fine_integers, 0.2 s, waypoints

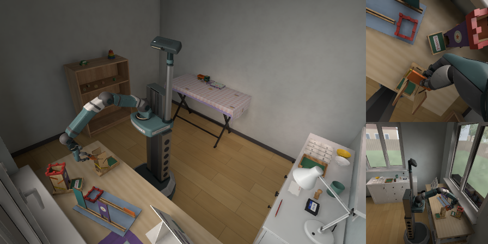R 561 48 200, -81 -3 -59, 59 1 -81, 0, tips 15 39 125, 23 53 126, 5 55 125. Base. Camera 831 1226 1284, -59 -58 -56, -74 67 8
56124,4845,20028,-16408,-16793,8694,0,1529,3896,12502,2253,5253,12610,476,5507,12514,0,0,0

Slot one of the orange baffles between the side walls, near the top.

55413,4731,19617,-16406,-16795,8670,0,1812,5793,11801,2016,4006,12113,435,5025,12281,0,0,-1
